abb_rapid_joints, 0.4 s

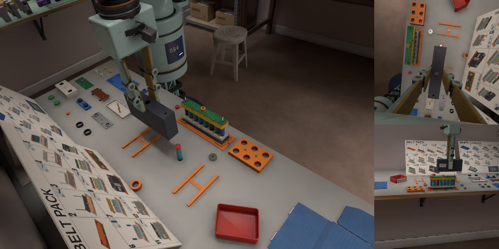R joints 43 33 107 1 41 -44, 566 -489 186, 1 2 -100, 1 -100 -2, 39. Torso joints 144. Base. Camera 1051 -761 606, -54 46 -71, 71 70 -9
MoveAbsJ [42.8,32.8,106.9,1.3,40.7,-44.2], vmax, fine, tool0;
g_MoveTo 39.1;
Set_torso [143.7];
Set_base [0.0,0.0,0.0];

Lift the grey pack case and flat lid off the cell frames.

MoveAbsJ [47.5,36.8,106.6,-0.1,36.6,-47.8], vmax, fine, tool0;
g_MoveTo 33.5;
Set_base [0.1,0.0,0.0];
